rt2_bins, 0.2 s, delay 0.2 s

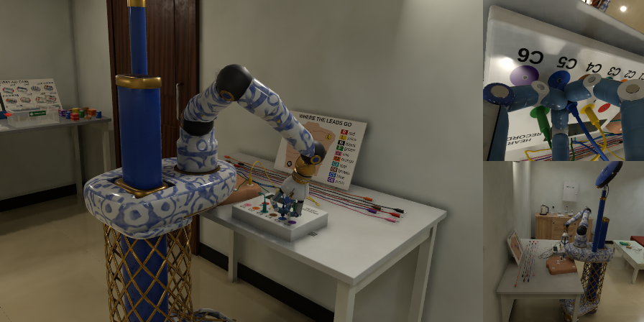R 191 -286 70, 5 41 -91, 13 90 42, 5, tips 0 -5 128, 12 3 132, -13 3 132. Base. Camera -837 -1074 614, 69 67 -28, 70 -72 3

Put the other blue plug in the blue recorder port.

0 128 128 127 128 128 128 255 128 128 128 128 128 128 128 128 128 128 128 128
